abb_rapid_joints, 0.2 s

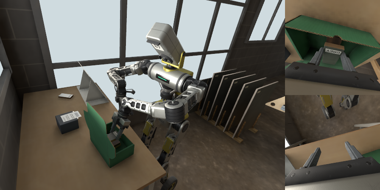R joints 52 54 -65 133 75 -100 85, 291 -182 89, -8 2 -100, 20 98 1, 79. L joints 90 15 -106 99 61 -73 91, 476 8 89, 42 -1 -91, 2 100 0, 55. Torso joints 450. Base. Camera 837 588 736, -61 -63 -48, -75 65 8
T_ROB_R: MoveAbsJ [52.4,54.3,-64.7,133.5,75.1,-99.7,85.2], vmax, fine, tool0;
T_ROB_R: g_MoveTo 79.4;
T_ROB_L: MoveAbsJ [90.2,15.3,-106.4,99.4,61.5,-72.7,90.7], vmax, fine, tool0;
T_ROB_L: g_MoveTo 55.0;
Set_torso [450.1];
Set_base [0.0,0.0,0.0];

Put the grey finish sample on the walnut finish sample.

T_ROB_R: MoveAbsJ [52.3,54.3,-64.7,133.5,75.0,-99.6,85.2], vmax, fine, tool0;
T_ROB_L: MoveAbsJ [87.4,14.7,-108.0,97.9,58.4,-70.9,91.6], vmax, fine, tool0;
T_ROB_L: g_MoveTo 45.0;
Set_base [-0.2,0.0,0.0];
